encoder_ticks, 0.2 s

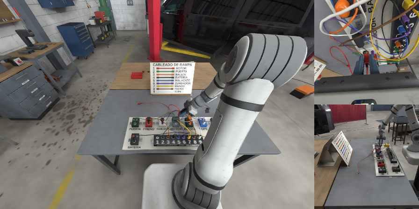R joints 19 19 127 44 50 -133, 463 -15 994, 9 53 -84, -98 17 0, 13. Torso joints 528. Base. Head 0 46. Camera 4 150 1561, 70 0 -72, 0 -100 0
2267,2260,3490,2547,2617,538,13,528,0,0,2048,2047,2570

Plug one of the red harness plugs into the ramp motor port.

2261,2307,3521,2606,2563,462,0,528,0,0,2048,2047,2570
